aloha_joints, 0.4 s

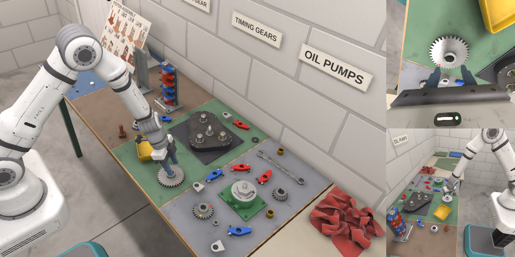R joints 7 41 118 -64 16 108, 559 -113 64, 20 -27 -94, 80 60 0, 51. Torso joints 558. Base. Camera 123 -790 1009, 45 58 -68, 79 -61 1
[0.115, 0.707, 2.067, -1.120, 0.277, 1.881, 0.46, 0.558, 0.000, 0.000, 0.000]

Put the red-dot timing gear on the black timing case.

[0.106, 0.775, 2.066, -1.339, 0.258, 2.117, 0.46, 0.558, 0.000, 0.000, 0.000]
